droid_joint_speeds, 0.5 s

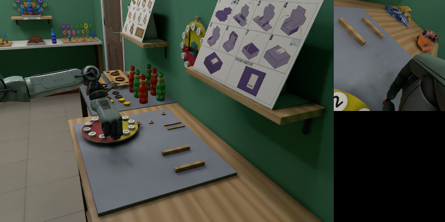R joints 26 0 94 -38 -90 85, 390 -290 69, 0 -1 -100, -38 -93 1, 0, tips 22 41 129, 25 67 131, 8 53 79, -14 51 70. Torso joints 786. Base. Camera -303 -932 610, 79 45 -42, 51 -86 2

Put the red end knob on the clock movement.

[-0.48, 0.19, -0.12, -0.01, -0.35, 0.33, 1.00, 0.000, 0.000, 0.000, 0.000, 0.000, 0.000, 0.000, 0.000, 0.000, 0.000, 0.000, 0.000, 0.000, 0.000, 0.000, 0.000]
